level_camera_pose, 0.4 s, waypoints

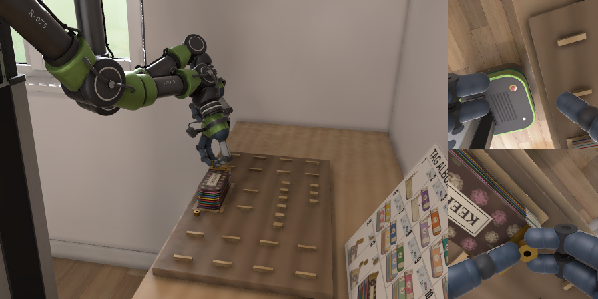R -21 502 1134, -1 100 2, -63 -2 77, 3, tips 0 -11 128, 12 10 129, -12 9 129. L -38 451 1356, 0 100 0, 84 0 -55, 53, tips 0 36 133, 12 -35 134, -12 -35 134. Base. Camera 583, 0 37 93, 100 -1 0
R495625534499600502437498577003t500500500i500500500m500500500 L491613589500600500584500445053t500500500i500500500m500500500 B500500500

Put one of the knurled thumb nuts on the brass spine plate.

R495625533499600500443499582010t500496500i500504500m500504500 L491613589500600500584500445054
